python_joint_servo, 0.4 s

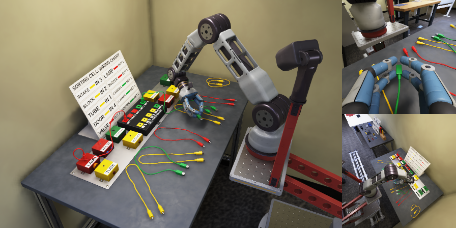R joints 21 45 103 14 92 -80, 650 -68 76, -71 53 -47, 61 79 -3, 4, tips 18 -10 146, 18 10 146, -18 13 147, -18 -13 147. Torso joints 345. Base. Camera 270 1028 930, 35 -72 -60, -91 -42 -2
arm.servo_j([0.367, 0.794, 1.800, 0.245, 1.612, -1.392])
arm.gripper.move(0.004)
arm.move_thumb(0.018, -0.010, 0.146)
arm.move_index(0.018, 0.010, 0.146)
arm.move_middle(-0.018, 0.013, 0.147)
arm.move_ring(-0.018, -0.013, 0.147)
torso.move(0.345)
base.move(0.000, 0.000, 0.000)

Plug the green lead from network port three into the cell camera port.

arm.servo_j([0.404, 0.661, 1.675, 0.200, 1.576, -1.167])
arm.move_middle(-0.018, 0.001, 0.143)
arm.move_ring(-0.018, 0.000, 0.142)
